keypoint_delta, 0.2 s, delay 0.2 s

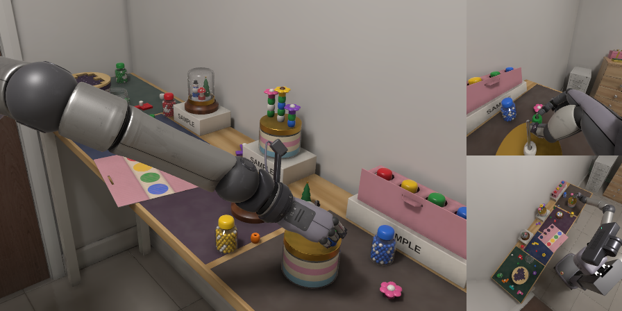R 169 500 673, 50 71 50, 71 0 -70, 10, tips 14 23 105, 14 53 106, 6 38 53, -9 36 47. Base. Camera 609, 0 47 88, 100 -1 0

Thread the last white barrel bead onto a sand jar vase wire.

R491486490496500504502500498t499498500i500504500m500499507r500498506 B500500500
